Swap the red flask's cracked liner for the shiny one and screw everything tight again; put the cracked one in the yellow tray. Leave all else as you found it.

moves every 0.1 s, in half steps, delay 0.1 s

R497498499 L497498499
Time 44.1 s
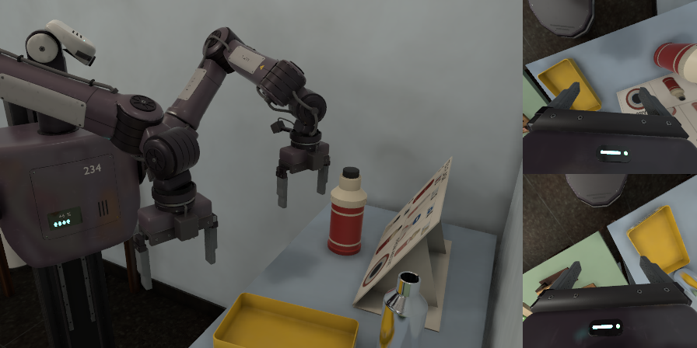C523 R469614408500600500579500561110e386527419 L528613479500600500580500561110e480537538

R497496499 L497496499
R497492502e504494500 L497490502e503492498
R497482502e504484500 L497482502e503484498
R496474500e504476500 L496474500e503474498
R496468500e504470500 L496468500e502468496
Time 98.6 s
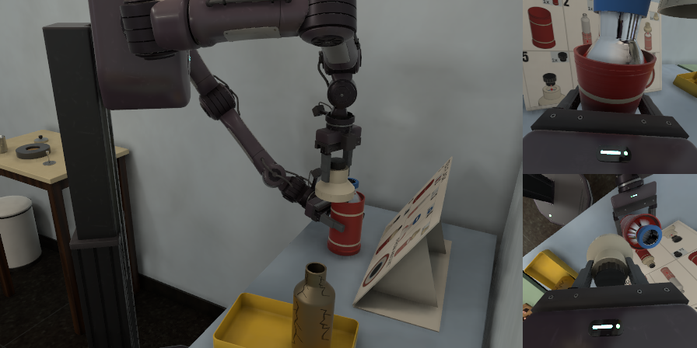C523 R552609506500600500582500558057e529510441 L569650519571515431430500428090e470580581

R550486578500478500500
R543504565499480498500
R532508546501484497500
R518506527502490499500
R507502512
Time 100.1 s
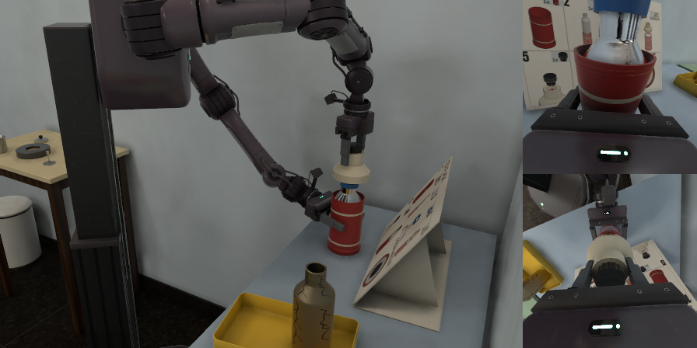C523 R565607524500600500569500572057e529509465 L569650519571515431430500428090e470580582

hold
R497504499500498500500
R496518500500494500500
R494538501500488500500
R496556500502480499500
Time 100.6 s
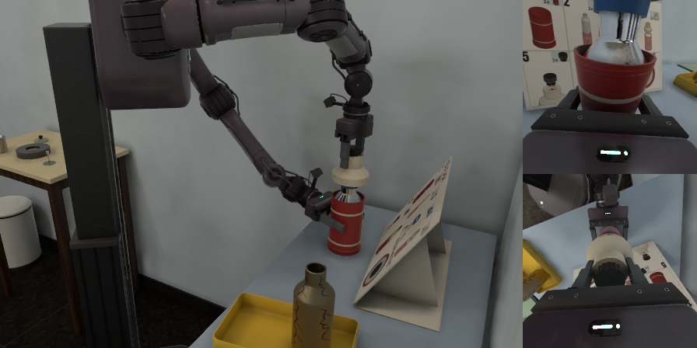C523 R564612524500600500566501575057e529512466 L569650519571515431430500428090e470580582

R497556499502476499500
R498542497499480498500
R497526499499486498500
R497516499
R496510498
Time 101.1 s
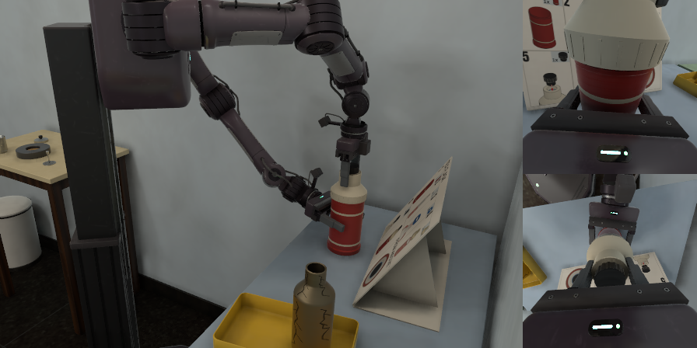C523 R564623524500600499553500585057e528517469 L569650519571515431430500428090e470580582

hold
hold
R497502499500524500500 L499498498500498500500
R497502499500552500500 L499498498500494500500
R497502499500580500500 L500498500500490500500
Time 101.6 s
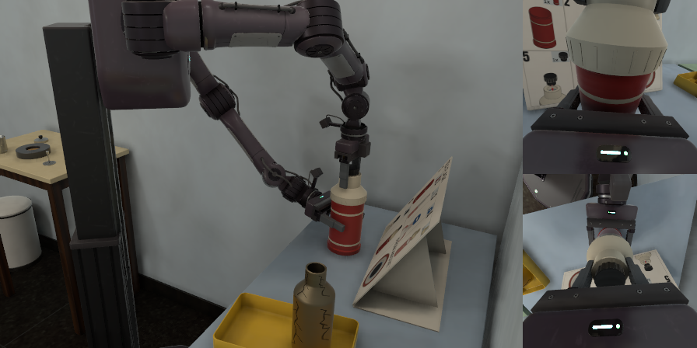C523 R564623524500600500568500573057e529519468 L570650520572515432432500427090e469580582

R497502499500602500500 L500498500500488500500
R497502499500612500500 L500498500499488498500
R496502498500614500500 L500498500499486498500
R496502498500614500500 L499498498500486500500
R495502496500614500500 L500498500500486500500
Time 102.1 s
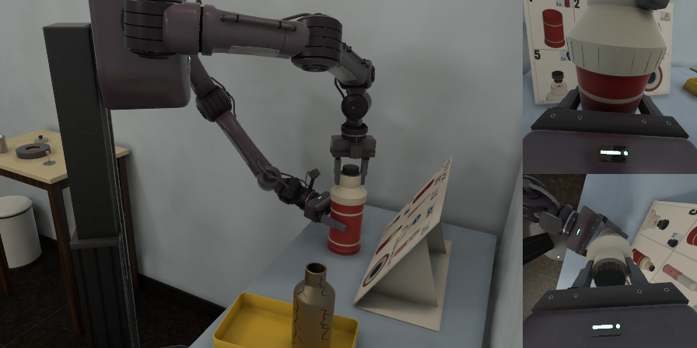C523 R565623525500600500598500480057e528526466 L570650520579515441440500420090e466582581

R496500498502614499500e499514498 L500498500500486500500
R496500498500614500500e498502504 L502498499500486500500
R498500497500612500500e498502508 L503498501500488500500
R496500498502612499500e500502504 L503498501500488500500
R496500498502614499500e501500506 L502498499500486500500
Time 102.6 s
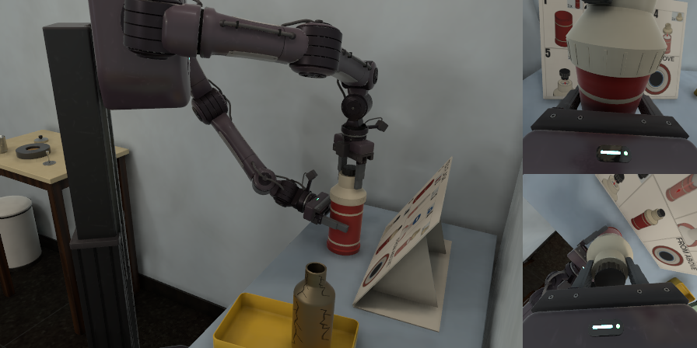C523 R565623524500600500538500408057e528528466 L570651521585515449448500414090e464583580

R495500496500612500500 L502498499500486500500
R496500498500612500500e499508505 L503498501499486498500
R496500498500612500500e500500507 L503498501499486498500
R495500499499612498500e499502505 L503498501500486500500
R495500499499614498500e498502504 L502498499500486500500
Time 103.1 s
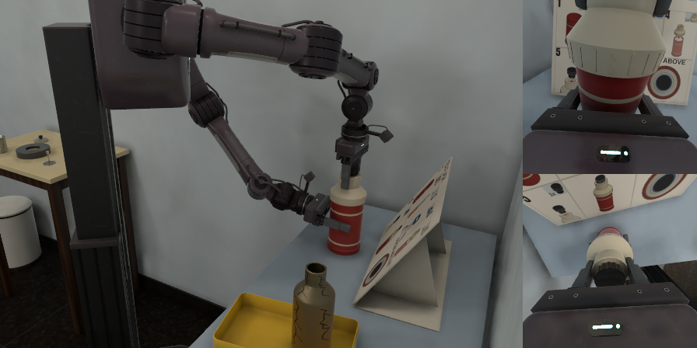C523 R565623524500600500429500430057e528528465 L570650522591515461460500408090e461585576

R495500496500614500500e499500503 L502498499500486500500
R496500498500612500500e498502504 L502500499500488500500
R495500499500612500500e499504510 L500498500500488500500
R495500499500612500500e499500505 L500498500500486500500
R495500499500612500500e500500507 L500498500500486500500
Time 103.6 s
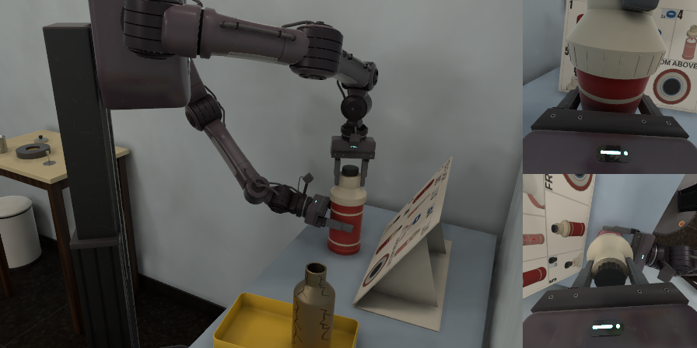C523 R565624524500600500405500530057e528528464 L571650522595515471471500404090e460586572

R496500500500612500500e498504508 L500498500500486500500
R496500500500612500500 L500498500500486500500
R496500500500612500500 L500498500500488500500
R497500499500610500500 L500498500500488500500
R497500499500600500500 L500498500500488500500
